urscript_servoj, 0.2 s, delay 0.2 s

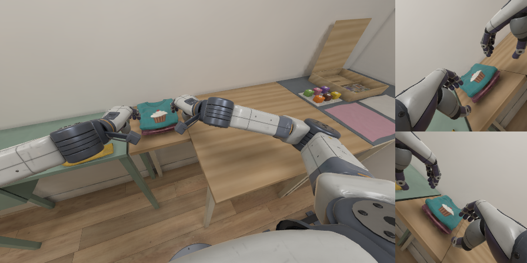R joints 60 46 -60 129 26 -70 56, 551 -89 139, 43 16 -89, 83 31 46, 55, tips 15 12 125, 21 82 125, 4 82 125, -13 82 122, -27 85 109. L joints 84 48 -86 128 27 -65 73, 550 78 139, 42 -14 -90, -84 32 -44, 55, tips 14 -12 124, 21 -82 125, 4 -82 125, -13 -83 122, -28 -85 110. Torso joints 582. Base. Head -18 46. Camera 126 -25 495, 66 -22 -72, -31 -95 0
servoj([1.0495, 0.7984, -1.0440, 2.2472, 0.4604, -1.2146, 0.9757]) # right
rq_move(109) # right
set_thumb([0.015, 0.012, 0.125]) # right
set_index([0.021, 0.082, 0.125]) # right
set_middle([0.004, 0.082, 0.125]) # right
set_ring([-0.013, 0.082, 0.122]) # right
set_little([-0.027, 0.085, 0.109]) # right
servoj([1.4587, 0.8381, -1.4982, 2.2405, 0.4737, -1.1288, 1.2661]) # left
rq_move(109) # left
set_thumb([0.014, -0.012, 0.124]) # left
set_index([0.021, -0.082, 0.125]) # left
set_middle([0.004, -0.082, 0.125]) # left
set_ring([-0.013, -0.083, 0.122]) # left
set_little([-0.028, -0.085, 0.110]) # left
set_torso([0.582])
set_base([0.000, 0.000, 0.0000])
set_head([-0.3149, 0.8028])

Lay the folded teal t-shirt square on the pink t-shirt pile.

servoj([1.1322, 0.8425, -0.9917, 2.2287, 0.6764, -1.2650, 0.9137]) # right
rq_move(75) # right
set_thumb([0.015, 0.005, 0.125]) # right
set_index([0.021, 0.089, 0.125]) # right
set_middle([0.004, 0.089, 0.125]) # right
set_ring([-0.013, 0.089, 0.122]) # right
set_little([-0.028, 0.091, 0.109]) # right
servoj([1.5682, 0.8923, -1.4892, 2.2203, 0.7034, -1.1099, 1.1824]) # left
rq_move(76) # left
set_thumb([0.015, -0.005, 0.124]) # left
set_index([0.021, -0.089, 0.125]) # left
set_middle([0.004, -0.089, 0.125]) # left
set_ring([-0.013, -0.090, 0.122]) # left
set_little([-0.027, -0.090, 0.109]) # left
set_torso([0.581])
set_base([0.000, 0.000, 0.0001])
set_head([-0.3119, 0.8032])
